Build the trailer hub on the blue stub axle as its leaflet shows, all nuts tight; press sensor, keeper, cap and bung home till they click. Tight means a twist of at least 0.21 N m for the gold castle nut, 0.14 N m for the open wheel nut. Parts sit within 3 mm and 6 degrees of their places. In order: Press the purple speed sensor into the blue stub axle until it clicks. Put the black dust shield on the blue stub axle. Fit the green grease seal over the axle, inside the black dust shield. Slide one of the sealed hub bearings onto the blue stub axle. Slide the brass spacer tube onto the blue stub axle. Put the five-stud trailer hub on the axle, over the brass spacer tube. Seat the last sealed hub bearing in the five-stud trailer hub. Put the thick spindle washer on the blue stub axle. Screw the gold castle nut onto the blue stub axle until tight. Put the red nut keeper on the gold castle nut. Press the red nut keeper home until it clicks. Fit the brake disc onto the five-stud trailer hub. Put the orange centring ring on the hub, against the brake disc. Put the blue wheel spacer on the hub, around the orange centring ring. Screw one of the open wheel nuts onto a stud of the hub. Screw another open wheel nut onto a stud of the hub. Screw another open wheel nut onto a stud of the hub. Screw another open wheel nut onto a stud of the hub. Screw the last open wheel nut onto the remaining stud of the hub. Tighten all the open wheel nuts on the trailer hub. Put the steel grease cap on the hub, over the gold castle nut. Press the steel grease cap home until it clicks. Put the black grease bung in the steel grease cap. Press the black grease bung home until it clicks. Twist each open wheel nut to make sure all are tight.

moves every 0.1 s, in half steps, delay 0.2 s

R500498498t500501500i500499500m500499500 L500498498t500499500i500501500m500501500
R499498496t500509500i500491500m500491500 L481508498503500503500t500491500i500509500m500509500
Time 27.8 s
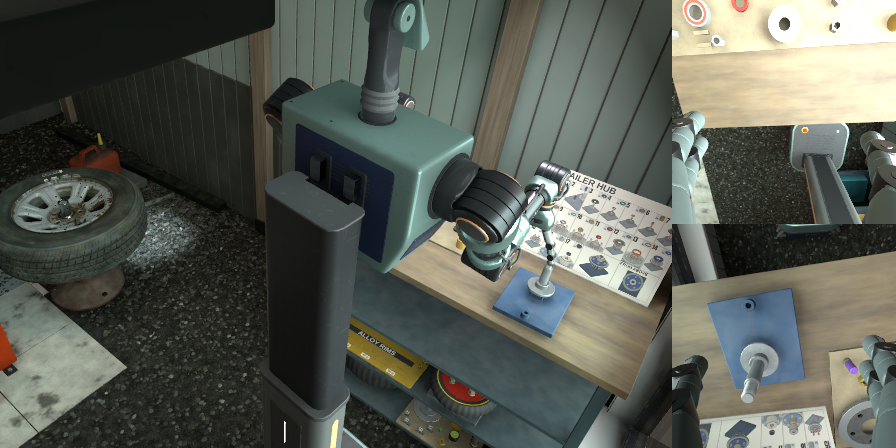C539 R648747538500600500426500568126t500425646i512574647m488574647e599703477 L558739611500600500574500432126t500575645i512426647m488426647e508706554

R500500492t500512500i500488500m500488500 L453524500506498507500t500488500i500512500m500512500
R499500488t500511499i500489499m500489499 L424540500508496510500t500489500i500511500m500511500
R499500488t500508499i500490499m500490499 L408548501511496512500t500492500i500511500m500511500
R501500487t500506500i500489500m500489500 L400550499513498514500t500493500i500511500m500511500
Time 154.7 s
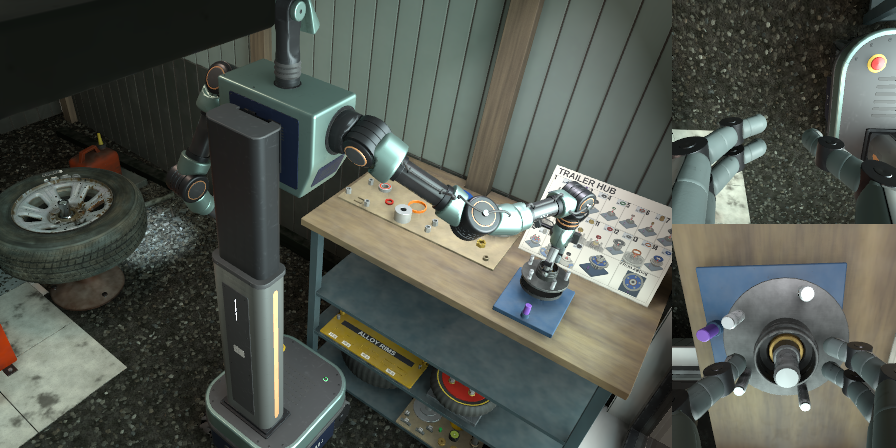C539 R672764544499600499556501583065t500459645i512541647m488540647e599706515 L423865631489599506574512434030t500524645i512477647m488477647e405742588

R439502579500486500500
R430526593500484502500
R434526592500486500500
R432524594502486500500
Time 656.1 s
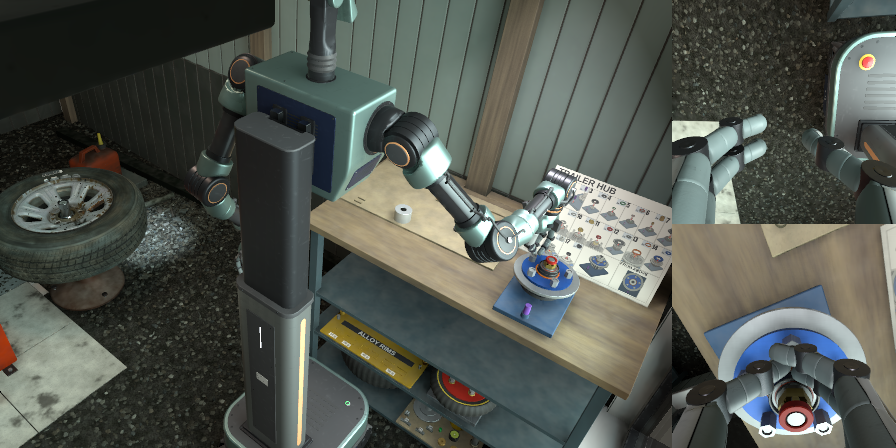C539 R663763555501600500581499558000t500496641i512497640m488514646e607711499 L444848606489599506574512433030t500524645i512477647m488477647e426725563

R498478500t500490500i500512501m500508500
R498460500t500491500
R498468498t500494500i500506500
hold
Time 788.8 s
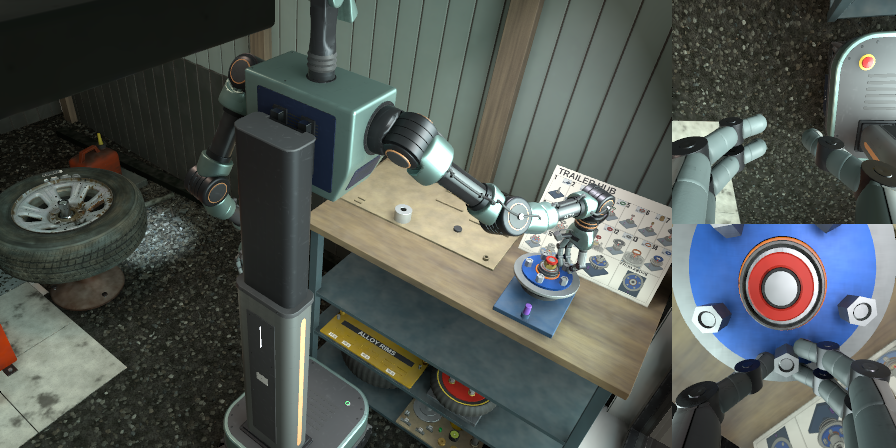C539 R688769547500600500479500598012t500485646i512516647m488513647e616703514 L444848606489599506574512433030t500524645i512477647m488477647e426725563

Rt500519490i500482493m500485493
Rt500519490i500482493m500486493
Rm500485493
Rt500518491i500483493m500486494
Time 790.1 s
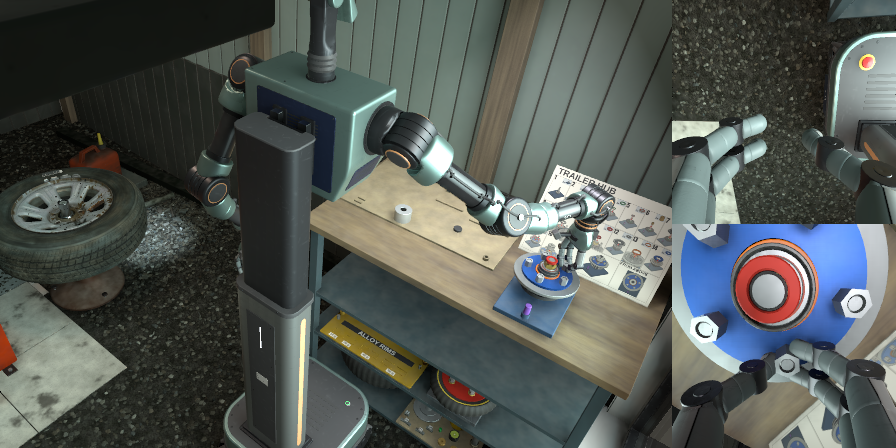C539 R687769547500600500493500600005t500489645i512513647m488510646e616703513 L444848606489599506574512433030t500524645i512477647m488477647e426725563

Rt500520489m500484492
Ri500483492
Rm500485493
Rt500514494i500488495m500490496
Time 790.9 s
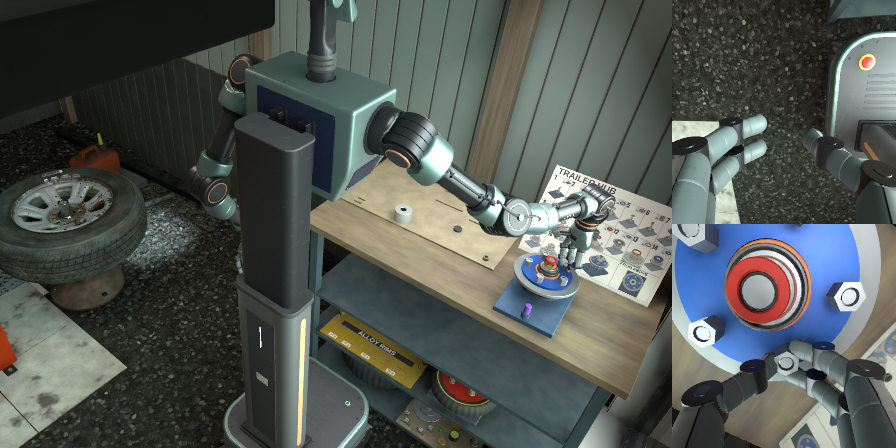C539 R688769546500600500500500600002t500490645i512513647m488504644e616703513 L444848606489599506574512433030t500524645i512477647m488477647e426725563

Rt500516492i500484494m500493497
R495496503t500508497i500493498m500497499
R495486503t500501500i500501500m500501500
R497478503t500499500i500501500m500502500
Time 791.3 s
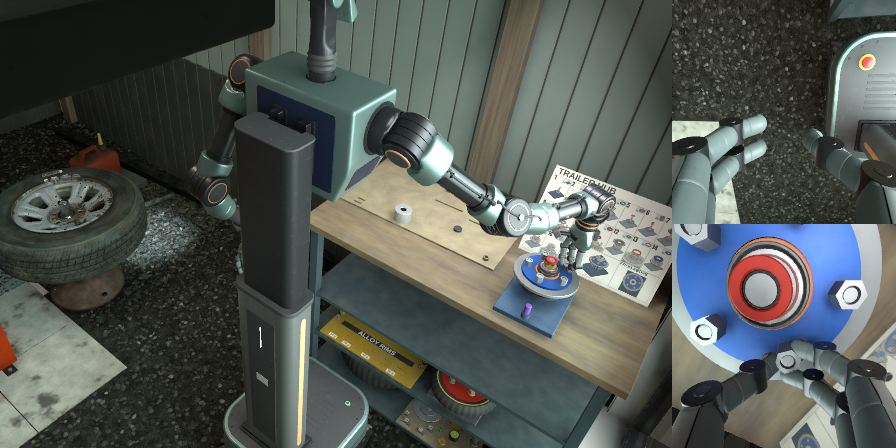C539 R688769547500600500499500600003t500489645i512514647m488504644e616702513 L444848606489599506574512433030t500524645i512477647m488477647e426725563

R496470501t500498500i500502500m500503500
R496468499t500499499
R495474497i500500499m500504501
R498484498t500499500m500506501
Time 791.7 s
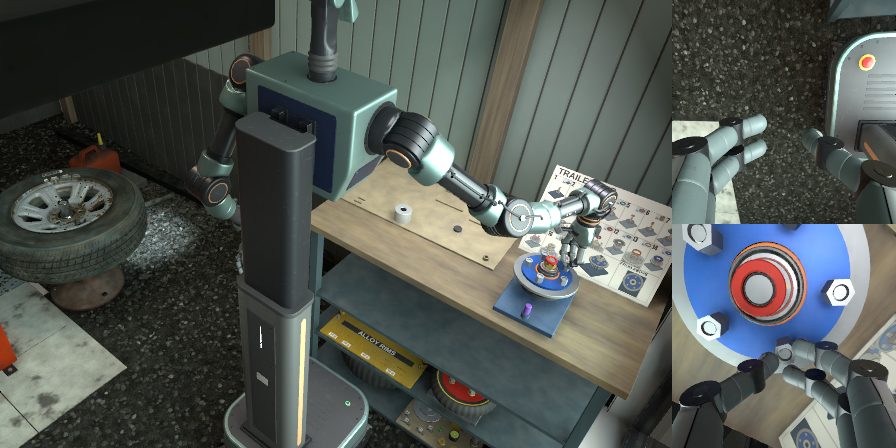C539 R688765547500600500500500600007t500487645i512515647m488506644e616702512 L444848606489599506574512433030t500524645i512477647m488477647e426725563

Rt500498501m500506502
R498496500
Rm500503501
hold
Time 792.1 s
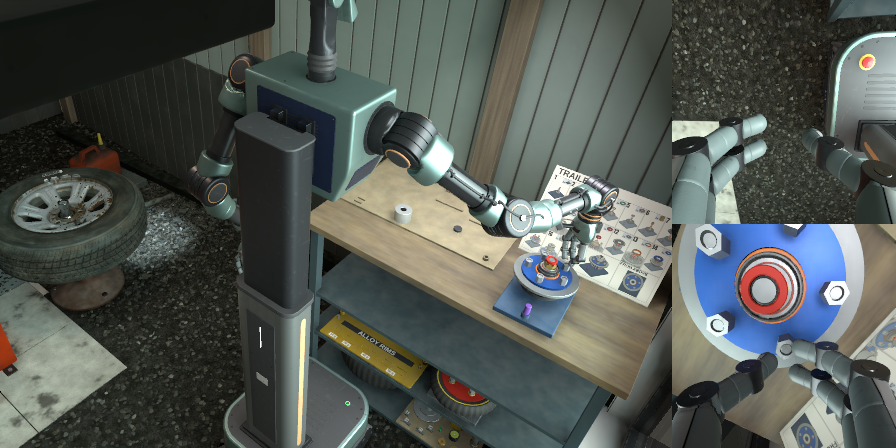C539 R688763547500600500500500600011t500486645i512515646m488512646e617702511 L444848606489599506574512433030t500524645i512477647m488477647e426725563

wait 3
R498498498
hold
R496496499
hold
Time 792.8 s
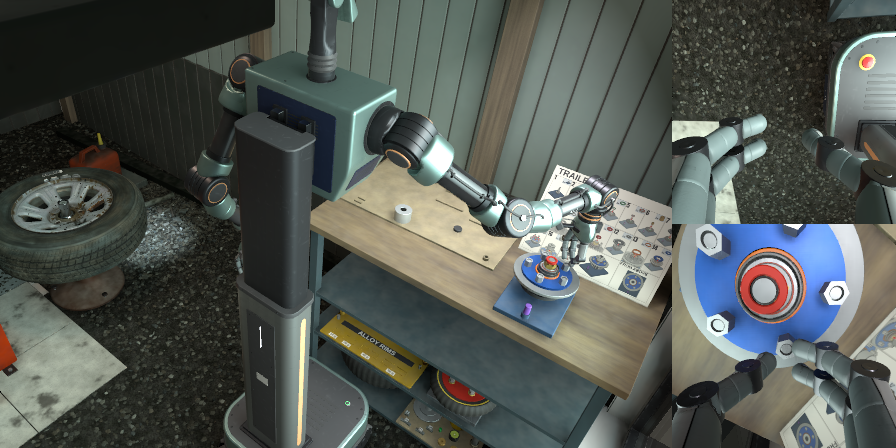C539 R688762547500600500500500600012t500485646i512515646m488514646e617702511 L444848606489599506574512433030t500524645i512477647m488477647e426725563

R496490499500498500500t500494500i500505500m500506500
R495472503500494500500
R494462510500482500500
R493470514500462500500
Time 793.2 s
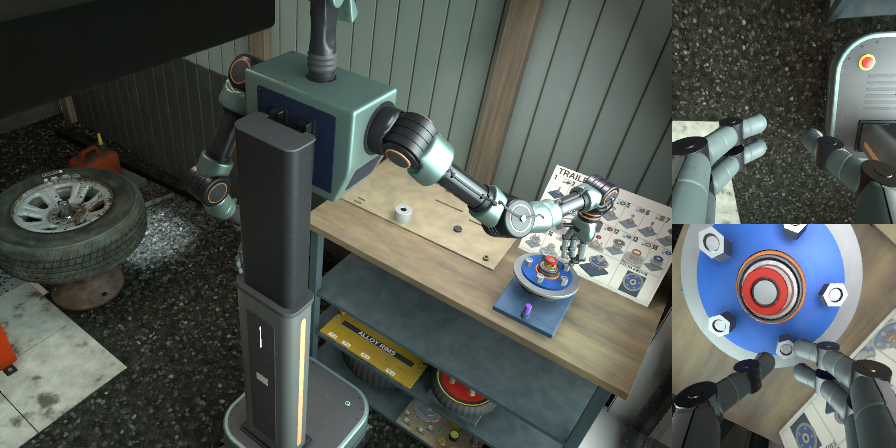C539 R687761547500600500499500600018t500482646i512517646m488516646e616702510 L444848606489599506574512433030t500524645i512477647m488477647e426725563

R489486517500444500500
R486494521500434500500
R484498522500432500500
R484498522500434500500
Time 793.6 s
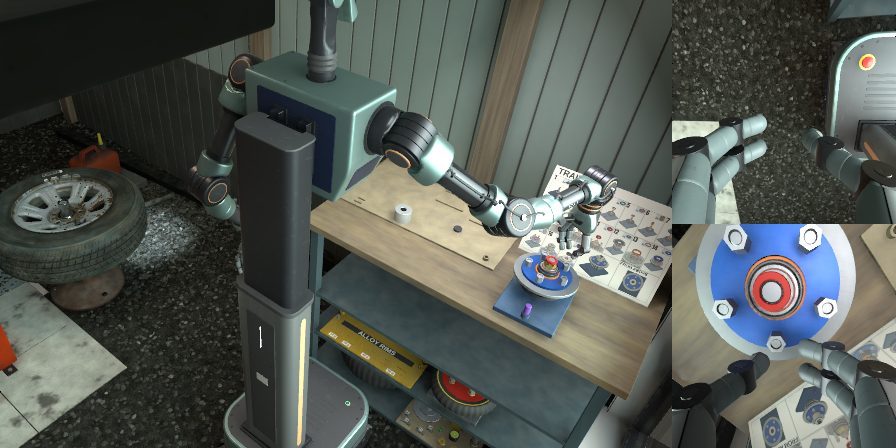C539 R686756550500600500468500595024t500479646i512520646m488520646e617701511 L444848606489599506574512433030t500524645i512477647m488477647e426725563

R481498518500432500500
R481498516500434500500
R479498515502432500500
R477496515502432500500
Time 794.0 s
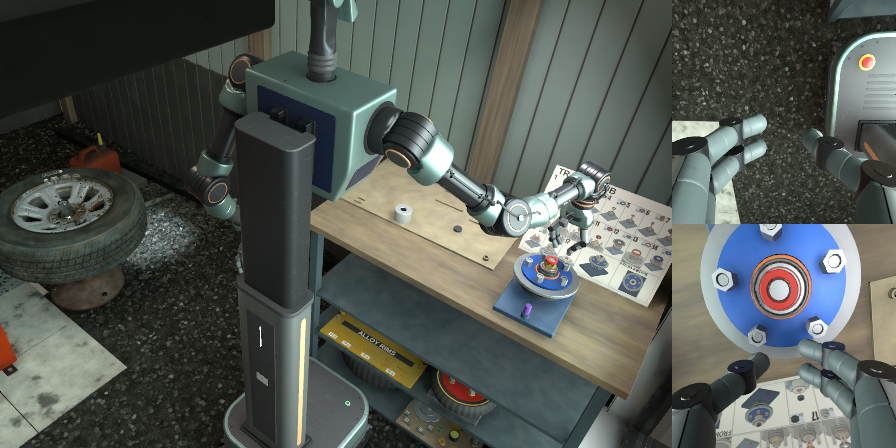C539 R683757555500600500428500569024t500479646i512520646m488520646e616703513 L444848606489599506574512433030t500524645i512477647m488477647e426725563

R476498511500434500500
R474500512500434500500
R475506509500438500500
R481528508500454500500
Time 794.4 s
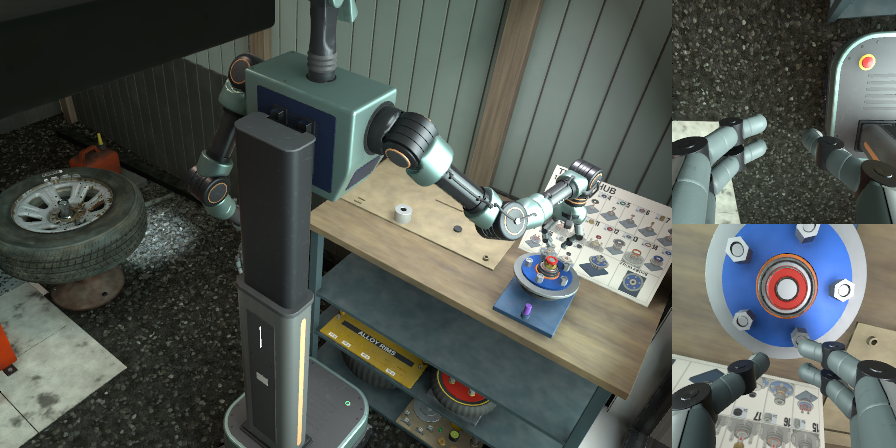C539 R679757558500600500404500527024t500479646i512520646m488520646e614705512 L444848606489599506574512433030t500524645i512477647m488477647e426725563

R487548505500472500500
R492558502500486500500
R496548499
R498528498
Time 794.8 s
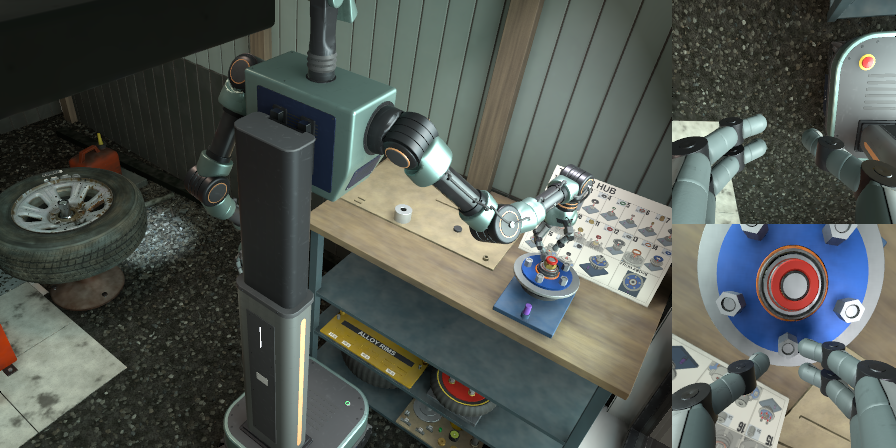C539 R675764559500600500400500498024t500479646i512520646m488520646e611708513 L444848606489599506574512433030t500524645i512477647m488477647e426725563

hold
hold
hold
hold
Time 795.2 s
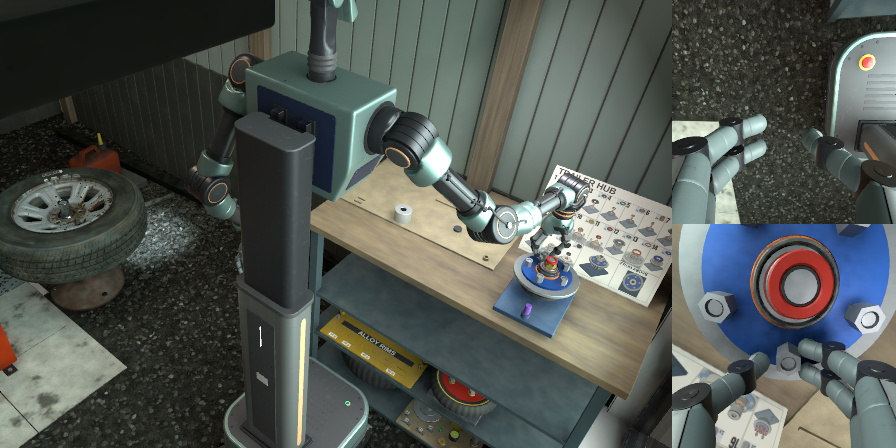C539 R675769559500600500400500497024t500479646i512520646m488520646e610710514 L444848606489599506574512433030t500524645i512477647m488477647e426725563

hold
R500498500
hold
hold
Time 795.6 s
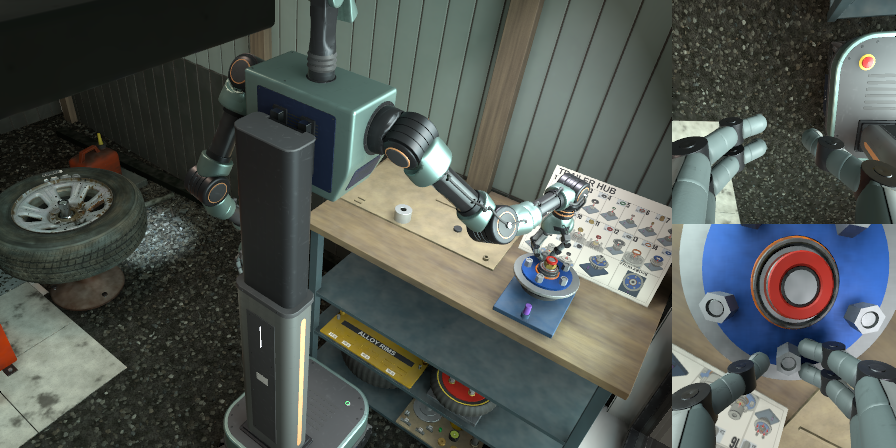C539 R675769559500600500400500497024t500479646i512520646m488520646e610710514 L444848606489599506574512433030t500524645i512477647m488477647e426725563

hold
hold
hold
hold
hold
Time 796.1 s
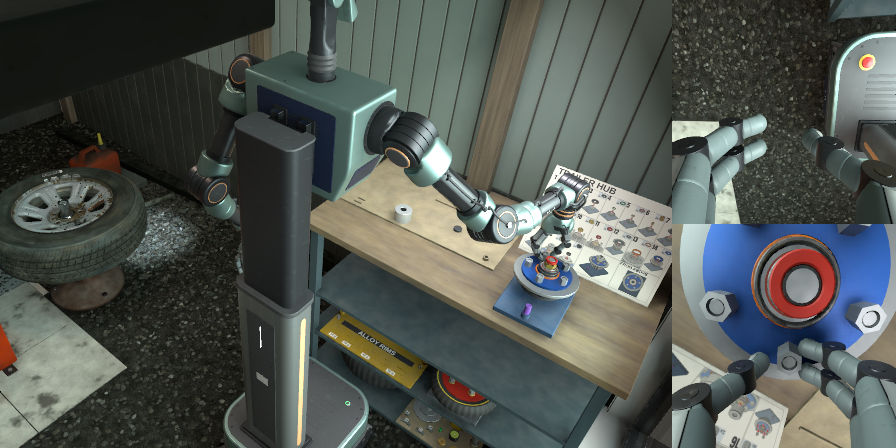C539 R676769559500600500400500497024t500479646i512520646m488520646e610710514 L444848606489599506574512433030t500524645i512477647m488477647e426725563

hold
R498496498500496500500
R497496497500494500500
hold
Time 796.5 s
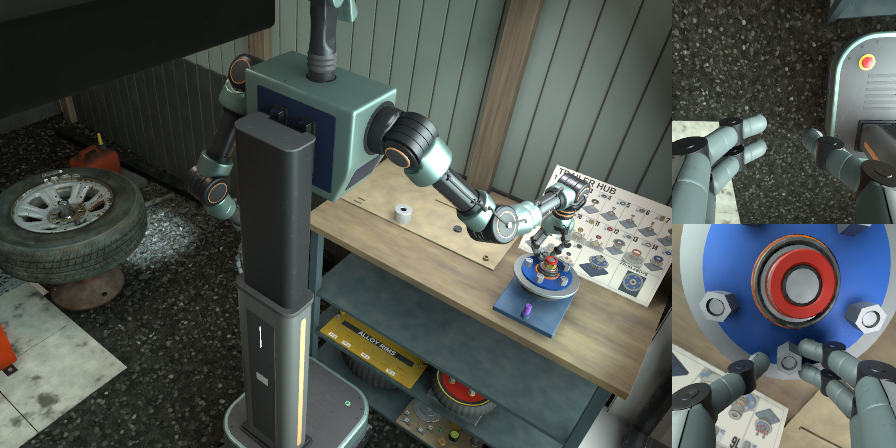C539 R676769559500600500400500497024t500479646i512520646m488520646e610709514 L444848606489599506574512433030t500524645i512477647m488477647e426725563

R497498497
hold
hold
Rt500505500i500496500m500496500
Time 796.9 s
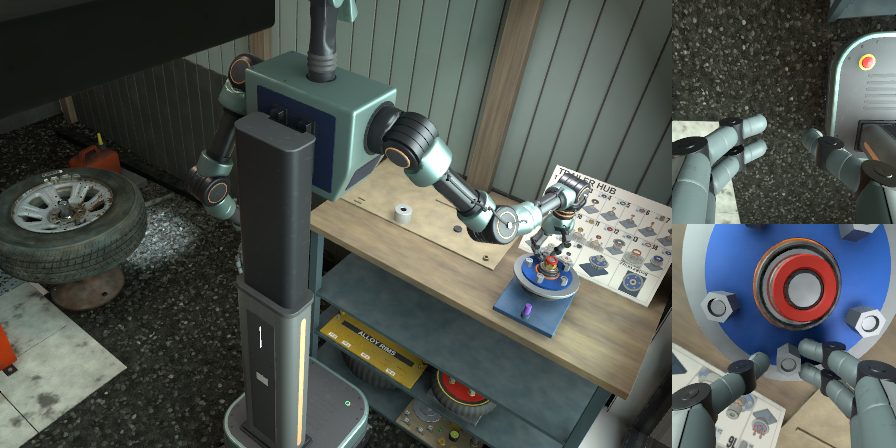C539 R675769559500600500400500495024t500479646i512520646m488520646e610709514 L444848606489599506574512433030t500524645i512477647m488477647e426725563

Ri500490500m500490500
Rt500505500i500496500m500495500
Rt500505500i500501500m500495500
Rt500501500i500499500m500499500
Rt500509496i500491497m500492497
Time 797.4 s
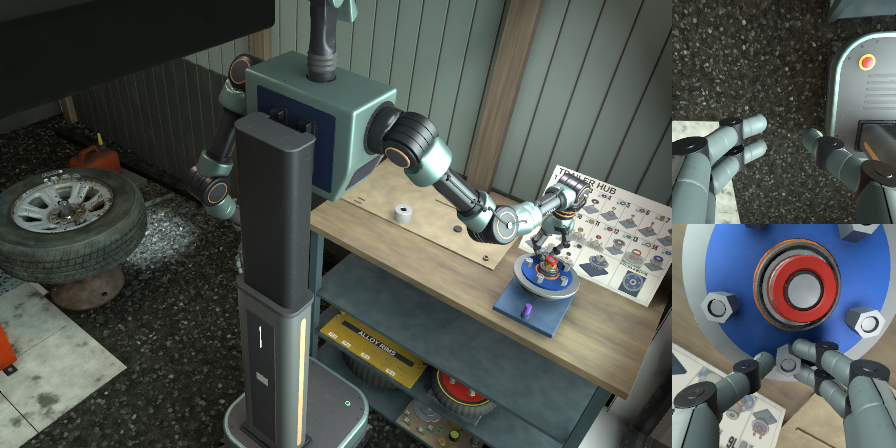C539 R675769559500600500400500495013t500484646i512514647m488514647e610710514 L444848606489599506574512433030t500524645i512477647m488477647e426725563

Rt500521490i500481493m500483493
Rt500526485i500477490m500479490
Rm500481491
Rt500523487i500479491
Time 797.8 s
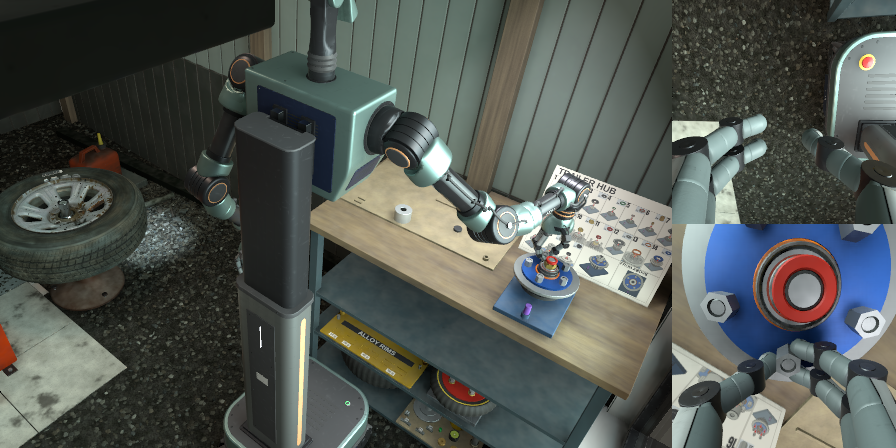C539 R675769559500600500400500495006t500488645i512513646m488510646e610710514 L444848606489599506574512433030t500524645i512477647m488477647e426725563

Rt500522488i500480491m500482492
Rt500521488m500483492
Rt500521489
R498498498500508498500t500521489i500480492
R498496498500516498500t500520490i500481492
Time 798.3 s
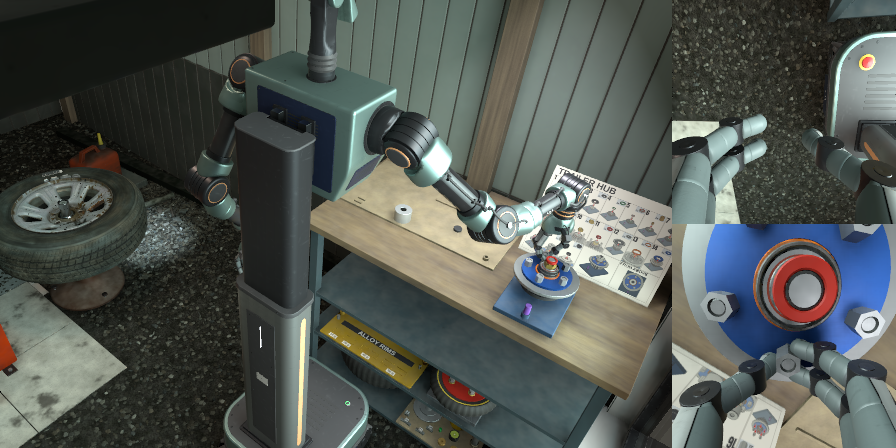C539 R675769559499600500400499495005t500489644i512513646m488510646e610709514 L444848606489599506574512433030t500524645i512477647m488477647e426725563

R498496498502522500500
R500498500502522500500t500522487i500479490m500482491
R498498500500522500500t500525486i500478490m500480490
R498498500500522498500t500526484i500476488m500478489
